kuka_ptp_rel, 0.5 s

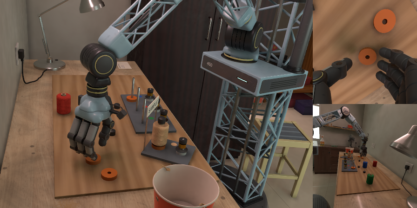R joints -25 52 -18 83 19 47 -28, 819 183 62, 1 0 -100, 88 47 1, 55, tips 0 -40 176, 30 38 178, 0 38 178, -30 38 178. Torso joints 527. Camera 1171 1009 623, -52 -75 -41, -85 52 11

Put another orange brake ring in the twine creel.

PTP_REL {A1 0.02, A2 0.91, A3 0.19, A4 -0.96, A5 0.01, A6 0.02, A7 0.32}
GRIP(54.7)
